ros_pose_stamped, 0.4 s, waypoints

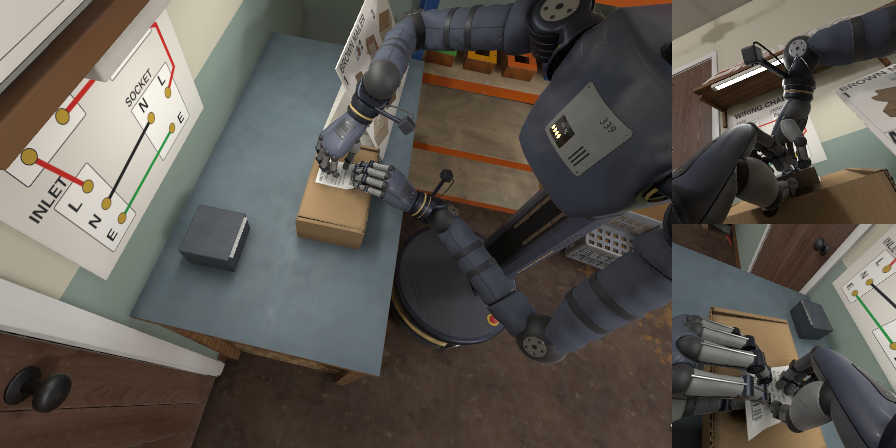R 518 -151 104, -3 -4 -100, 90 43 -4, 14, tips 15 32 124, 21 62 126, 4 61 125, -12 62 122, -28 64 109. L 476 -123 116, 72 -62 -30, -38 1 -93, 16, tips 15 -31 125, 21 -62 126, 4 -62 126, -13 -62 122, -27 -64 110. Base. Camera 669 313 751, -15 -44 -89, -97 22 5
right_pose: {position: {x: 0.5180, y: -0.1512, z: 0.1045}, orientation: {x: -0.534, y: -0.845, z: 0.024, w: 0.003}}
right_gripper: {position: 0.0144}
right_thumb: {thumb_x: 0.0153, thumb_y: 0.0321, thumb_z: 0.1243}
right_index: {index_x: 0.0207, index_y: 0.0619, index_z: 0.1259}
right_middle: {middle_x: 0.0043, middle_y: 0.0613, middle_z: 0.1250}
right_ring: {ring_x: -0.0123, ring_y: 0.0620, ring_z: 0.1216}
right_little: {little_x: -0.0277, little_y: 0.0637, little_z: 0.1094}
left_pose: {position: {x: 0.4755, y: -0.1229, z: 0.1157}, orientation: {x: -0.420, y: 0.689, z: -0.563, w: 0.180}}
left_gripper: {position: 0.0159}
left_thumb: {thumb_x: 0.0147, thumb_y: -0.0308, thumb_z: 0.1245}
left_index: {index_x: 0.0211, index_y: -0.0617, index_z: 0.1257}
left_middle: {middle_x: 0.0041, middle_y: -0.0617, middle_z: 0.1255}
left_ring: {ring_x: -0.0129, ring_y: -0.0619, ring_z: 0.1215}
left_little: {little_x: -0.0269, little_y: -0.0640, little_z: 0.1095}
base: {forward: 0.0000, left: 0.0000, turn_left: 0.000}

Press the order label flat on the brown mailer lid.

right_pose: {position: {x: 0.5108, y: -0.1488, z: 0.1002}, orientation: {x: -0.533, y: -0.846, z: 0.028, w: 0.006}}
right_gripper: {position: 0.0142}
right_thumb: {thumb_x: 0.0154, thumb_y: 0.0327, thumb_z: 0.1238}
right_index: {index_x: 0.0217, index_y: 0.0623, index_z: 0.1256}
right_middle: {middle_x: 0.0043, middle_y: 0.0622, middle_z: 0.1250}
right_little: {little_x: -0.0277, little_y: 0.0637, little_z: 0.1095}
left_pose: {position: {x: 0.4617, y: -0.1172, z: 0.1160}, orientation: {x: -0.419, y: 0.689, z: -0.564, w: 0.180}}
left_gripper: {position: 0.0185}
left_thumb: {thumb_x: 0.0147, thumb_y: -0.0283, thumb_z: 0.1253}
left_index: {index_x: 0.0213, index_y: -0.0619, index_z: 0.1258}
left_middle: {middle_x: 0.0041, middle_y: -0.0619, middle_z: 0.1256}
left_ring: {ring_x: -0.0131, ring_y: -0.0619, ring_z: 0.1207}
left_little: {little_x: -0.0270, little_y: -0.0636, little_z: 0.1095}
base: {forward: 0.0001, left: 0.0000, turn_left: 0.000}
